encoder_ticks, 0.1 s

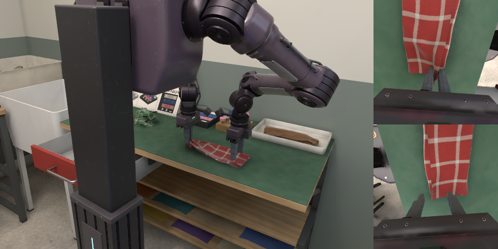R joints 48 36 -78 95 -74 -36 48, 406 -124 874, 6 0 -100, 100 4 6, 51. L joints 54 31 -88 90 -70 -32 55, 411 105 861, 4 0 -100, -100 -4 -4, 10. Torso joints 876. Base. Camera -536 -554 1404, 76 53 -38, 58 -81 2
2597,2453,1156,3127,1202,1633,2591,51,2668,2402,1048,3075,1248,1682,2674,10,876,0,0,2048

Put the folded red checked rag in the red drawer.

2593,2440,1151,3088,1218,1643,2563,51,2668,2402,1048,3075,1248,1682,2673,6,876,0,0,2048
